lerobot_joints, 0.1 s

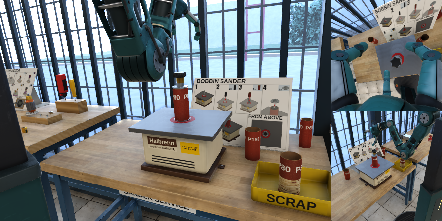R joints -20 17 129 29 -80 143, 510 226 1172, 50 26 -82, -34 -82 -46, 99, tips 0 -58 152, 50 29 153, -50 29 153. Torso joints 812. Base. Camera -119 -387 1168, 64 72 -27, 73 -68 -8
{"j1.pos": -20.3, "j2.pos": 17.4, "j3.pos": 128.8, "j4.pos": 28.7, "j5.pos": -79.8, "j6.pos": 143.4, "grip.pos": 67, "thumb_x.pos": 0.0, "thumb_y.pos": -57.9, "thumb_z.pos": 152.2, "index_x.pos": 49.9, "index_y.pos": 28.8, "index_z.pos": 152.7, "middle_x.pos": -49.8, "middle_y.pos": 28.8, "middle_z.pos": 152.6, "t1.pos": 812.0, "forward.pos": 0.0, "left.pos": 0.0, "turn_left.pos": 0.0}

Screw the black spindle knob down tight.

{"j1.pos": -20.3, "j2.pos": 17.3, "j3.pos": 128.9, "j4.pos": 28.8, "j5.pos": -79.4, "j6.pos": 143.1, "grip.pos": 67, "thumb_x.pos": 0.0, "thumb_y.pos": -57.3, "thumb_z.pos": 152.2, "index_x.pos": 49.8, "index_y.pos": 28.5, "index_z.pos": 152.7, "middle_x.pos": -49.4, "middle_y.pos": 28.5, "middle_z.pos": 152.5, "t1.pos": 812.0, "forward.pos": -0.1, "left.pos": 0.0, "turn_left.pos": 0.0}
